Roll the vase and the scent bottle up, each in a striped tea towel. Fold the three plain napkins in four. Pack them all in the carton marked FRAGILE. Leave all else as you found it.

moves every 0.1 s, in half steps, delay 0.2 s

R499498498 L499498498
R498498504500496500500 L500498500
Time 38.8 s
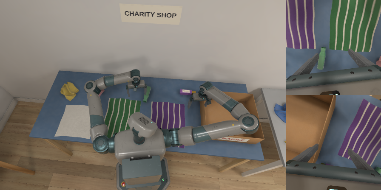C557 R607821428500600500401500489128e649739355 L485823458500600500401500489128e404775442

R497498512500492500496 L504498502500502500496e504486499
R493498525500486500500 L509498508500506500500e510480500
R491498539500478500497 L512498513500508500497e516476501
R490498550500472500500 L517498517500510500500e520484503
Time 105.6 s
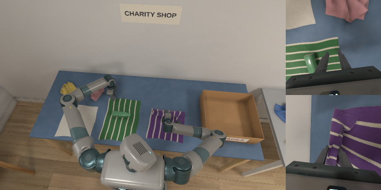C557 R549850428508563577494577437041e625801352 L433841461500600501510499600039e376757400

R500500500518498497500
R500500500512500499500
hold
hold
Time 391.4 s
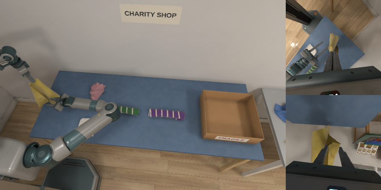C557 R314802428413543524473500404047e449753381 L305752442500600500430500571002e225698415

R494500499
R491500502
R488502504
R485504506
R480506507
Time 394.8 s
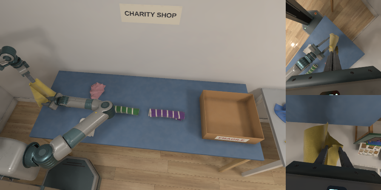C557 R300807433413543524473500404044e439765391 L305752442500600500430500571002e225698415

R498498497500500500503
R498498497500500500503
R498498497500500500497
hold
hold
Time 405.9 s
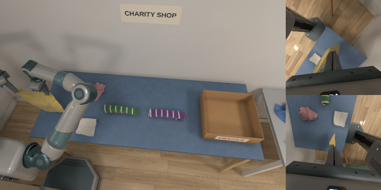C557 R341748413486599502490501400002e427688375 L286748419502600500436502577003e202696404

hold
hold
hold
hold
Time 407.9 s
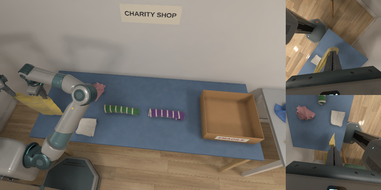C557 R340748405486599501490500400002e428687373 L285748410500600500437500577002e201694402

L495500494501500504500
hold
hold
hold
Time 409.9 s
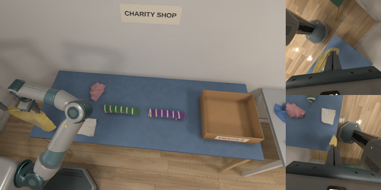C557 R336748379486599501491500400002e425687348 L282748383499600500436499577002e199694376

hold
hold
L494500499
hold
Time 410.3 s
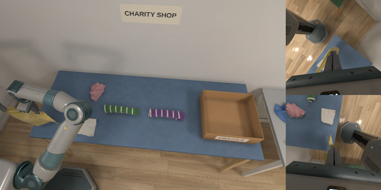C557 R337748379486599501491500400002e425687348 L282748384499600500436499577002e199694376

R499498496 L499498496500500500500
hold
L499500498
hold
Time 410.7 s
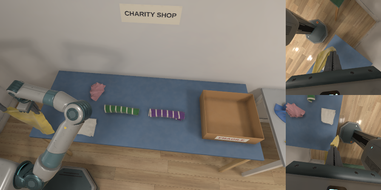C557 R336748378486599501491500400002e425687348 L282748383500600500436500577002e199694376

R502500499
hold
hold
hold
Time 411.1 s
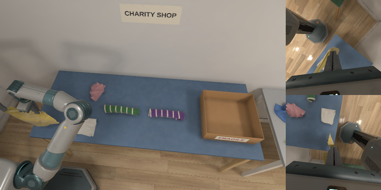C557 R336748379486599501491500400002e425687348 L282748383500600500436500577002e199694376

hold
hold
hold
hold
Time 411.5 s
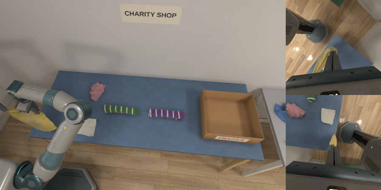C557 R336748378486599501491500400002e425687348 L282748383500600500436500577002e199694376

hold
hold
hold
hold
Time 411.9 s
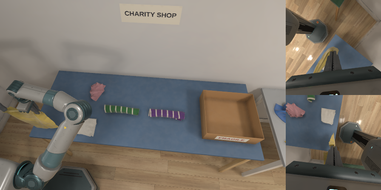C557 R336748378486599501491500400002e425687348 L282748383500600500436500577002e199694376

hold
hold
hold
hold
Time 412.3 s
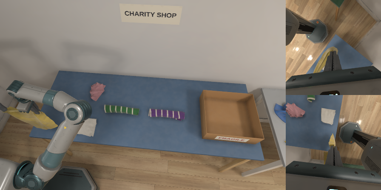C557 R336748379486599501491500400002e425687348 L282748383500600500436500577002e198694376

hold
hold
hold
hold
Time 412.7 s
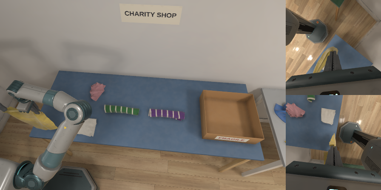C557 R336748378486599501491500400002e425687348 L282748383500600500436500577002e198694376

hold
hold
hold
hold
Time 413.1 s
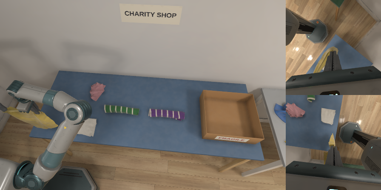C557 R336748378486599501491500400002e425687348 L282748383500600500436500577002e198694376

hold
hold
hold
hold
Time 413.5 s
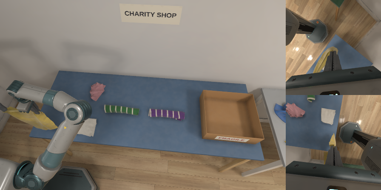C557 R336748379486599501491500400002e425687348 L282748383500600500436500577002e198694376

hold
hold
hold
hold
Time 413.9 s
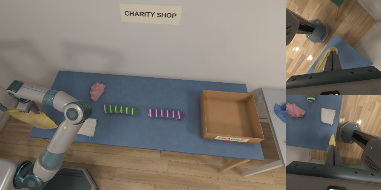C557 R336748379486599501491500400002e425687348 L282748383500600500436500577002e198694376

R503502508502500499500 L499502508501498502500
R505504521 L500506520503494500500
R506510538503500498500 L503510538503488500500
R505512551505500496500 L505512551506484501500
R508516561508502494500e484508522 L508516561507480500500
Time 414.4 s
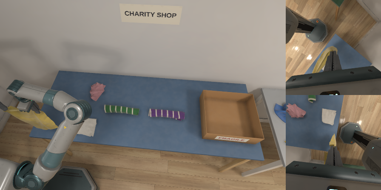C557 R337748382487599502491501400002e424687350 L282749387501600501433500574002e199695377

R509518566508502494500e484508522 L509516566509478498500
R508518568511502494500e482510523 L507518567510478497500
R508518568511500494500e482512526 L508518568510478497500
R508518568511500494500e480512527 L508518568510478497500
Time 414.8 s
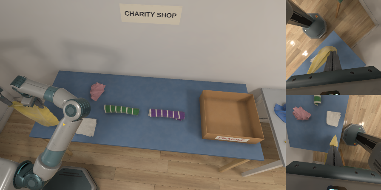C557 R338752393491599506490505401002e421689353 L284752398501600505424498565002e201697379

R509520570508500494500e481514529 L509518570508476497500
R508522571508502494500 L509520570509476496500
R507522570510502493500 L508520568509476496500
R507522567511500494500 L508520568510476497500
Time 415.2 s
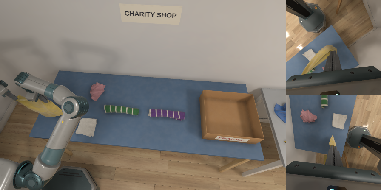C557 R340755406494599510490510401002e418690358 L286755411502599510415497553002e203699382

R509520566511500494500 L508520568510476497500e521508515
R509520566511500494500 L509520566509478498500
R509522566510500493500e475514526 L509520566509478496500
R509522566510502493500e473512525 L509520566509478496500
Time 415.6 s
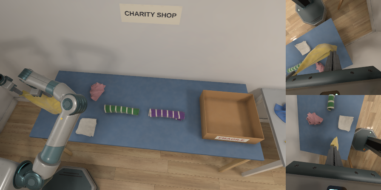C557 R341759419498599516490515402002e414693363 L287759424502599515408496540002e206700384

R507520567508502494500e475514526 L507522567509476496500
R507520567509502496500e479520525 L507520567508476494500
R508522564510500497500e482522526 L509522566510476493500
R508522564512500499500e483524525 L510522564508474491500
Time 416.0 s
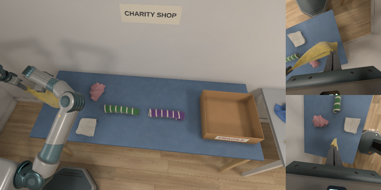C557 R342763431502598520490520403002e410695367 L289763436502598520403497526002e210703387

R508522564510500500500e485526526 L509522563508474491500
R508522564509500498500e482528526 L509522563507474490500
R508524564509500498500e482528526 L508524564508476491500
R508526564509500498500e482530526 L508524564508474491500
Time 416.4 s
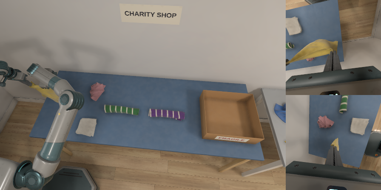C557 R344768443503597525490525404002e407699371 L290768449504597525400501510002e213706390

R508524564510500500500e482530526 L508524564508474491500
R506524562510500500500e479530525 L509524563508474491500
R508524564510500500500 L508524564508476491500
R509526563509500498500 L508526564507476490500
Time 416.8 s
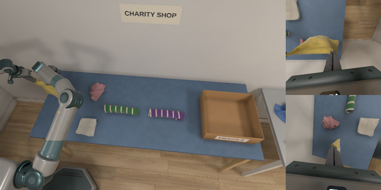C557 R345773456503595530490530405002e404704375 L292773461505595529400507494002e218710393

R509526563509500498500 L506526562507474490500
R506528562510500497500 L506528562508474491500
R508528564512500499500 L506528562508474491500
R508528561510500500500e471534524 L508528561508474491500e537528517
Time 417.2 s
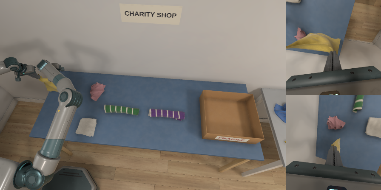C557 R346778468504594534491534407002e400710380 L293778473505594534403513478002e223715397

R508526561510500500500 L506526562508474491500e542528516
R508526558509500498500 L506526558508476491500e542528516
R506524552509500498500 L505526554508478491500
R506520542507500500500 L504520542507482492500
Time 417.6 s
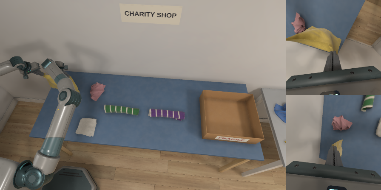C557 R348783479504592539491539408002e395715384 L294784485504592538409519464002e229719400

R503514530 L503514530505488496500
R502506516504500499500 L502504516503494498500
hold
L500498497502498499500
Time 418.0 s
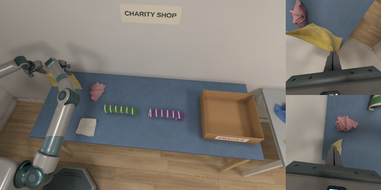C557 R349787486504591541491542410002e392720386 L295787492504591541413523457002e233723401

hold
R500498497
hold
hold
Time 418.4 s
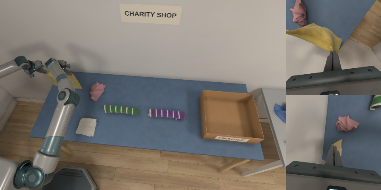C557 R349787486504591542491542410002e392720386 L295787492504591542413524456002e233723401

R500498497
L502498496
hold
hold
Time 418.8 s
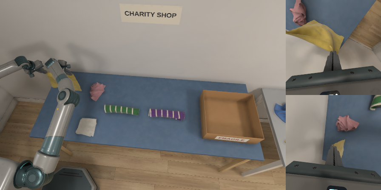C557 R349787487504591542491542410002e392720386 L295787492504591542413524456002e233723401

hold
hold
L500496497
hold
